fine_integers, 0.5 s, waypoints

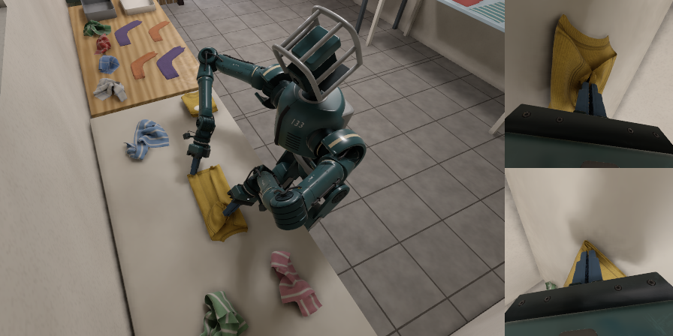R 465 -144 884, 49 41 -76, -59 -49 -64, 2. L 417 108 894, 71 0 -71, 71 1 71, 4. Base. Camera 602 683 1879, -29 -57 -77, -90 44 1
46534,-14418,88365,-22463,10503,-3838,241,41677,10780,89396,17491,17664,7246,356,0,0,0

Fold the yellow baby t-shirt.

46191,-14452,88258,-22465,10500,-3830,1841,41190,10745,89431,17489,17662,7252,1756,-19,0,0
